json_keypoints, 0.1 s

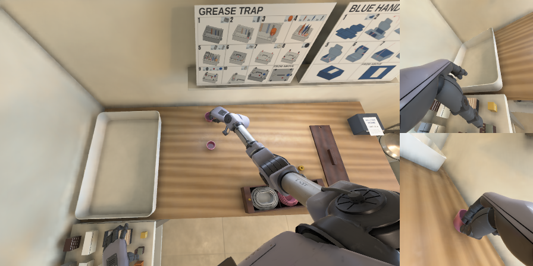R 563 -337 834, 28 7 -96, 92 26 29, 1, tips 15 38 125, 21 54 126, 5 53 126, -11 40 65, -27 38 59. L 224 271 1000, 12 0 -99, -99 0 -12, 96, tips 15 12 123, 26 -105 124, 5 -106 125, -16 -106 122, -40 -102 103. Base. Head -31 68. Camera 209 -30 1731, 33 -20 -92, -52 -85 0
{"right": {"points": [528.7, -345.5, 948.8, 553.0, -339.7, 831.0, 572.1, -334.4, 837.1], "thumb": [14.9, 37.9, 124.5], "index": [21.0, 54.2, 125.5], "middle": [5.0, 53.2, 125.9], "ring": [-11.3, 40.3, 65.5], "little": [-27.1, 37.9, 59.0]}, "left": {"points": [209.0, 270.9, 1119.3, 166.4, 271.1, 993.1, 281.5, 270.8, 1007.5], "thumb": [15.0, 12.0, 123.1], "index": [25.9, -105.4, 124.4], "middle": [5.0, -106.2, 125.3], "ring": [-16.1, -106.3, 121.7], "little": [-39.7, -102.0, 103.2]}, "base": [0.0, 0.0, 0.000], "head": [-0.548, 1.179]}

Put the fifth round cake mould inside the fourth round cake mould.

{"right": {"points": [528.7, -345.5, 950.9, 553.4, -339.6, 833.1, 571.8, -334.5, 839.0], "thumb": [17.9, 63.0, 113.5], "index": [20.0, 42.2, 120.5], "middle": [5.0, 40.2, 118.9], "ring": [-11.3, 40.3, 62.6], "little": [-27.1, 37.9, 56.2]}, "left": {"points": [209.2, 270.9, 1119.6, 166.5, 271.1, 993.3, 281.6, 270.9, 1007.7]}, "head": [-0.545, 1.179]}
